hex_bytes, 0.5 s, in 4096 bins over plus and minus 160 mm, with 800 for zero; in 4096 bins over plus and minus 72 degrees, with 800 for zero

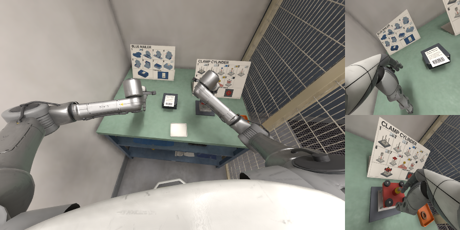R 246 573 570, 0 100 0, 66 0 75, 17, tips 15 27 134, 16 74 135, 7 47 79, -11 43 71. L -173 547 493, 0 100 0, 16 0 -99, 104, tips 9 10 133, 25 -112 135, 6 -113 135, -11 -113 131. Base. Camera 755, 0 82 58, 100 0 0

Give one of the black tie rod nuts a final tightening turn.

70C8A47A88047FA5C3D68800800800800800800800800800800800800800800800800800800000800800800800800800800800800800800800800800800
